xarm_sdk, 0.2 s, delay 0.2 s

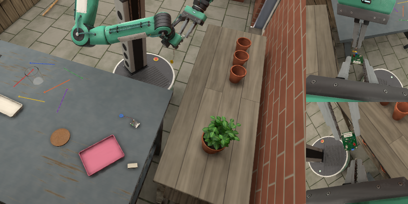R 476 -105 183, -8 49 -87, 99 16 0, 3. L 458 -36 214, 12 -69 -71, -98 -17 0, 29. Camera 1060 -678 902, -44 33 -84, 59 80 0
right.set_servo_cartesian([476.1, -105.0, 183.1, 179.9, -29.5, 99.1])
right.set_gripper_position(26)
left.set_servo_cartesian([458.3, -35.7, 214.2, -179.9, -44.7, -80.0])
left.set_gripper_position(223)

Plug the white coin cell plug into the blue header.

right.set_servo_cartesian([474.1, -93.4, 190.8, 179.9, -29.5, 99.3])
right.set_gripper_position(0)
left.set_servo_cartesian([458.4, -35.8, 214.2, -180.0, -44.7, -80.0])
left.set_gripper_position(146)
